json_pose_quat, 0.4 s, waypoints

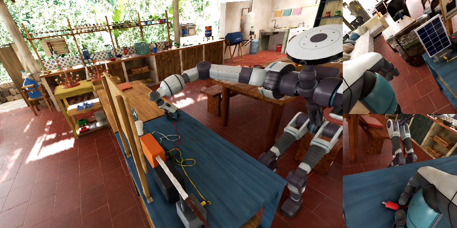R 663 -629 2, -11 -11 -99, -61 79 -2, 5, tips 24 38 133, 27 73 136, 9 54 93. L 658 355 381, 0 0 -100, -100 0 0, 119, tips 21 14 152, 30 -130 154, 6 -130 154. Base. Camera 1157 395 676, -37 -79 -48, -87 48 -11
{"right": {"position": [0.663, -0.629, 0.002], "rotation": [0.071, 0.322, -0.943, 0.035], "gripper": 0.005, "thumb": [0.024, 0.038, 0.133], "index": [0.027, 0.073, 0.136], "middle": [0.009, 0.054, 0.093]}, "left": {"position": [0.658, 0.355, 0.381], "rotation": [0.001, -0.707, 0.707, -0.001], "gripper": 0.119, "thumb": [0.021, 0.014, 0.152], "index": [0.030, -0.130, 0.154], "middle": [0.006, -0.130, 0.154]}, "base": [0.000, 0.000, 0.000]}

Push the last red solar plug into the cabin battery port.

{"right": {"position": [0.663, -0.629, -0.003], "rotation": [0.070, 0.322, -0.943, 0.036], "gripper": 0.000, "thumb": [0.024, 0.044, 0.133], "index": [0.027, 0.065, 0.135], "middle": [0.008, 0.054, 0.092]}, "left": {"position": [0.658, 0.356, 0.381]}}
